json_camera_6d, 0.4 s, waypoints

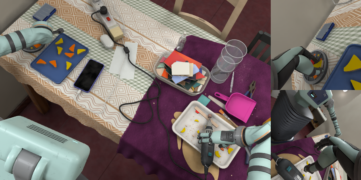R 258 183 1025, -16 35 92, -96 -26 -6, 61, tips 12 3 105, 18 76 105, 3 76 105. L -426 -222 1338, -8 42 90, 66 70 -27, 9, tips 13 -24 105, 13 -54 106, 5 -37 56. Base. Camera 1155, 7 -44 -90
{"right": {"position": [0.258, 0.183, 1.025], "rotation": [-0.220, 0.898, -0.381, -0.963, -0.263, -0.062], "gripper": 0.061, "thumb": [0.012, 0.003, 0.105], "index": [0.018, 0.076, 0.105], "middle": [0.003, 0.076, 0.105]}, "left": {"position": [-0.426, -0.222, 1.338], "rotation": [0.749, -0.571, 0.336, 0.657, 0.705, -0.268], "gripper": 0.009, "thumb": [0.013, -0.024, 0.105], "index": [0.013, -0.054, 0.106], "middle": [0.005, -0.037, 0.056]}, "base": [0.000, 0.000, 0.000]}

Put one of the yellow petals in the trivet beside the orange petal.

{"right": {"position": [0.258, 0.183, 1.025], "rotation": [-0.220, 0.898, -0.381, -0.963, -0.263, -0.063], "gripper": 0.061, "thumb": [0.012, 0.002, 0.105], "index": [0.018, 0.077, 0.105], "middle": [0.004, 0.076, 0.105]}, "left": {"position": [-0.426, -0.222, 1.337], "rotation": [0.749, -0.571, 0.336, 0.657, 0.704, -0.268], "gripper": 0.013, "thumb": [0.013, -0.021, 0.105], "index": [0.013, -0.057, 0.106], "middle": [0.005, -0.037, 0.057]}, "base": [0.000, 0.000, 0.000]}
